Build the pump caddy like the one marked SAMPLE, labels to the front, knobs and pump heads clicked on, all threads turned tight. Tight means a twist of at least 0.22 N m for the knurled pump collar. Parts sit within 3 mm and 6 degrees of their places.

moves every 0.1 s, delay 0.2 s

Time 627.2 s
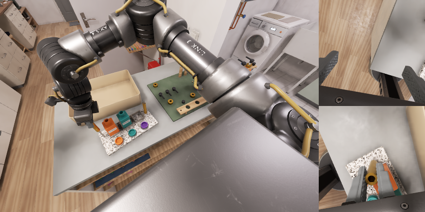C554 R428614307481598492463500593017e493527341 L361589277500600500582500557110e366505217 E466553

R500531500
R500525500
R500517500
R500513500500500500513
R500507500
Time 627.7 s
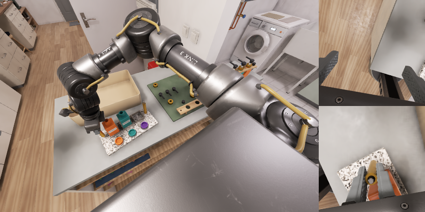C554 R428630307480598492463500593017e491538342 L361589277500600500582500557110e366505217 E466553

hold
hold
R501498500
R501488500
R502476501500500500514
R507463504
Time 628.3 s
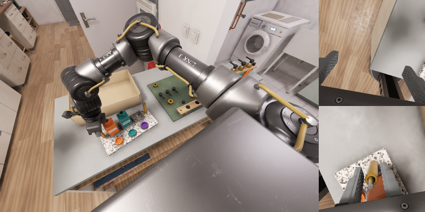C554 R428632307481598492463500593030e491541342 L361589277500600500582500557110e366505217 E466553

R515457509500501499500
R530464519500502499500
R543476528500503500500
R550486533500503500500
R552489534500503500500e554489525
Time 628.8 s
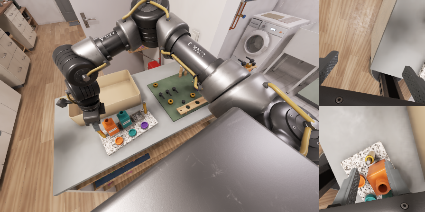C554 R434616311481598492464500593044e498529345 L361589277500600500582500557110e366505217 E466553

R552491534500503499500e556490522
R552492533500504499500e559493520
R552495533500504499500e559498517
R552498534500503500500e561500514
R552502534500503500500
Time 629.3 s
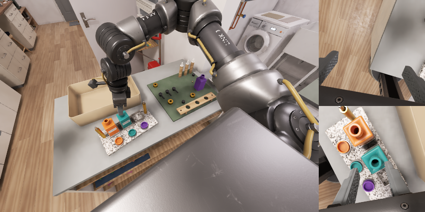C554 R458611327480598493469500595044e525524357 L361589277500600500582500557110e366505217 E466553

R552504534500503500500
R551505533500503499500
R552505534500504499500
R552505534e559508496
R553503534500503500500e558507492
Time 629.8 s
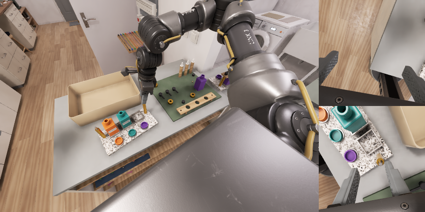C554 R483611344480598494474500597044e554527362 L361589277500600500582500557110e366505216 E466553

R552502534500503500500
R552501533500504500500
R552500534501504499500
R552499534501504499500
R552498534500503499500
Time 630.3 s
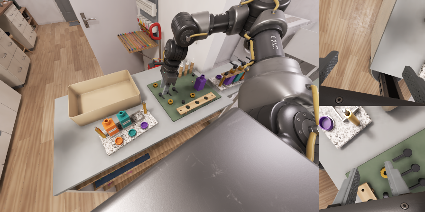C554 R508613360479598495480501598044e582532359 L361589277500600500582500557110e366505217 E466553

R552498534500503500500e535507483
R552498534500503500500e530507484
R552499534501504500500e525506485
R552499534501504499500
R552498534501504499500
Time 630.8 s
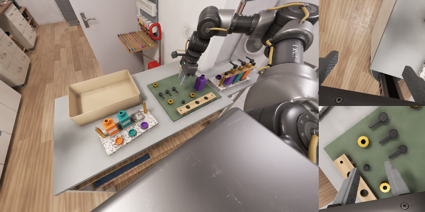C554 R534612377479598496485500599044e601536351 L361589277500600500582500557110e366505217 E466553

R552498534500503499500
R550498534500503499500
R548499532501503499500
R541500528501503499500
R528505519
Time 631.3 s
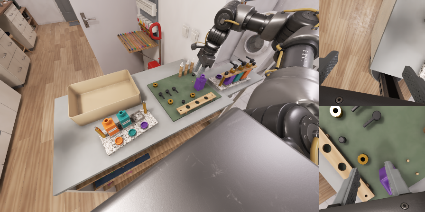C554 R559611394479598498491501600044e609539346 L361588277500600500582500557110e366504217 E466553

R514509511
R505508505
hold
hold
hold
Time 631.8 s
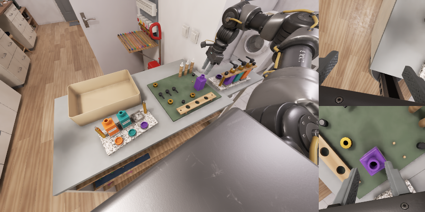C554 R572614402480598499494500600044e608540347 L361588277500600500582500557110e366504217 E466553

R499508500
R498516500500500501500
R499523500
R499525501e500506501
R500521500e499503501
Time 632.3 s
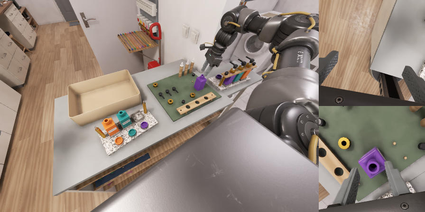C554 R571618402479598499494500600044e608541347 L361588277500600500582500557110e366504217 E466553

R500515500
R500507500
R500503500
hold
R500500500500500500473
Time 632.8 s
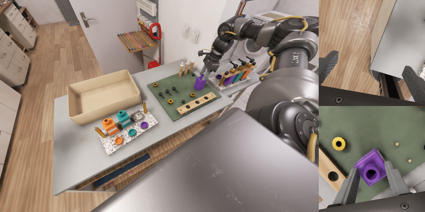C554 R571626402479598499493500600044e608543348 L361588277500600500582500557110e366504217 E466553

hold
hold
hold
hold
hold
R500498499500500500492
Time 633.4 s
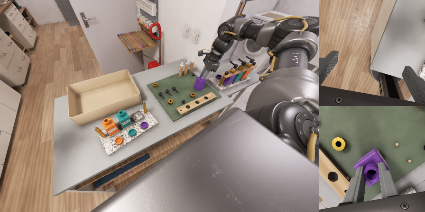C554 R571626403479598499493500600022e608543348 L361588277500600500582500557110e366504217 E466553

R499492499
R497485498500501500500
R491484495500506500500
R486487491500512500500
R480490488500517500500
R477491486500520500500
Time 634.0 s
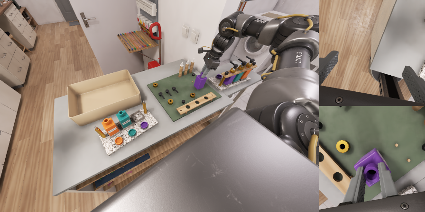C554 R569621401479598500499500600022e608542347 L361588277500600500582500557110e366504217 E466553

R474491485500521500500
R473490485500521500500
R473490485499521501500
R473490485499522501500
R473490484500522500500
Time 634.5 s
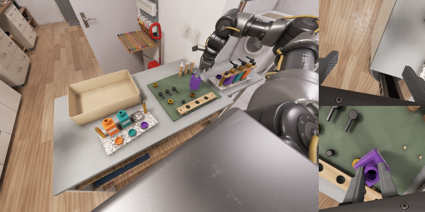C554 R557616394481598507531499595022e611542345 L361588277500600500582500557110e366504217 E466553

R473490483500521500500
R474490484500520500500
R476491485499520500500
R476491486500520500500e486485508
R477491486500521500500e483480508
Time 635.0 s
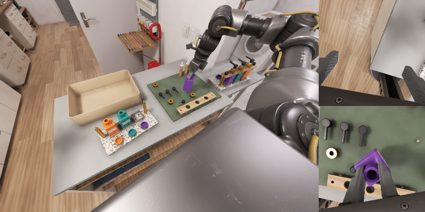C554 R545612387484598513562499578022e608540347 L361588277500600500582500557110e366504217 E466553

R477491486500521500500e479479509
R476491485499521500500e477478509
R475490484499521501500e473475508
R475490484500522500500e471477509
R475489484500522500500e468476508
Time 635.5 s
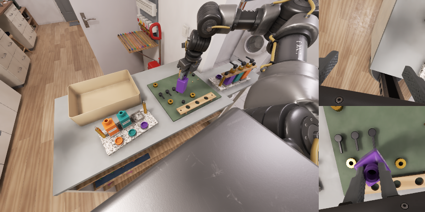C554 R533608380489598518585500552022e599532351 L361588277500600500582500557110e366505217 E466553

R474488484500522500500e464473507
R474484484500521500500e464471504
R474482484500521500500e464472502
R475479483499521500500e463468497
R476477484500522500500e463467494
